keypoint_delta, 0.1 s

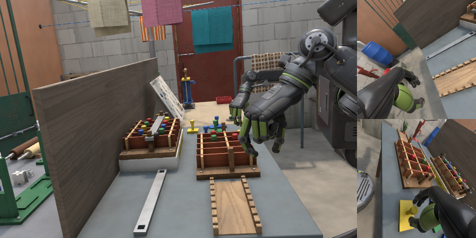R 271 371 1343, 1 100 0, -71 1 -71, 34, tips 15 23 124, 24 71 126, 6 72 126, -10 40 66, -22 39 60. L 161 222 579, 0 100 1, 99 0 10, 33, tips 15 -23 125, 23 -71 126, 7 -71 125, -10 -40 66, -22 -39 59. Base. Camera 436, -2 24 97, 100 9 0

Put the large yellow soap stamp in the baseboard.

R500500500491500492508500509t500506500i500494500m500494500r500500500l500500500 L500500500505500500496500499t500500500i500500500m500500500r500500500l501499499 B500500500
